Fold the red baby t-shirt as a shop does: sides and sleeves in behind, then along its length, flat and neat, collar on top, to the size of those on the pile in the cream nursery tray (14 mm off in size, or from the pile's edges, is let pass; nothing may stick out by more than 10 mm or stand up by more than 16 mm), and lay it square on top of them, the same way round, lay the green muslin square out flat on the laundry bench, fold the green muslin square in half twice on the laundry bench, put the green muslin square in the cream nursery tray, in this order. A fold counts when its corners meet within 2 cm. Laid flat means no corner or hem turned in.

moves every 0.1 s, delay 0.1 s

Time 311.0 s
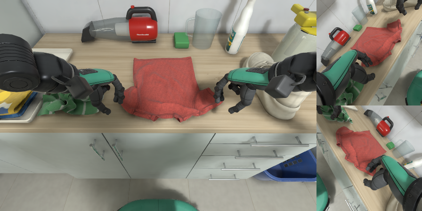C552 R547581318490599495452500588028t515525624i524568625m506569625r490540566l479539559e627534242 L467581317510599495452500412028t515475625i523432625m506432625r490460566l479460560e377544257 E500546

R515483514499502502500 L485483514499498499500
R515483515499502501500t500499500 L485483515499498498500
R514484516499502501500 L486485515499498498500
R514486516499502501500 L486485516e499493500
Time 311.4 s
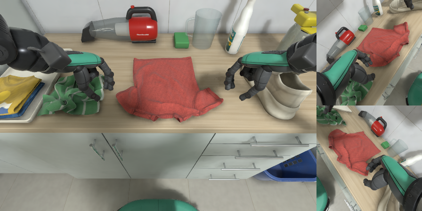C552 R553573324487599494454500589029t515525624i524569625m506569625r490540566l479539559e627533242 L460573323512599494455500411029t515475625i524431625m506431625r490460566l479460560e375541255 E500546

R514487516499502501500 L486486516499499499500
R513487516499502501500 L487487515499498499500
R512489514 L488489513499498499500
R510490512500501501500 L489490512500499499500
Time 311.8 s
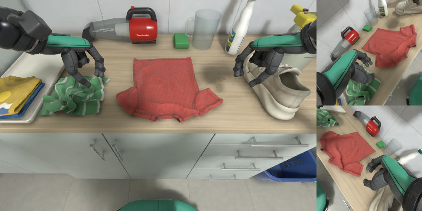C552 R559568331485599492457501590029t515524624i524569625m506569625r490540566l479539559e627534246 L454568330514599493457499410029t515475625i524431625m506431625r490460566l479460560e376539256 E500546

R506494507 L494494507
hold
L500500500
hold
R498500500i500501500m500501500 L502501500t500501500i500499500m500499500
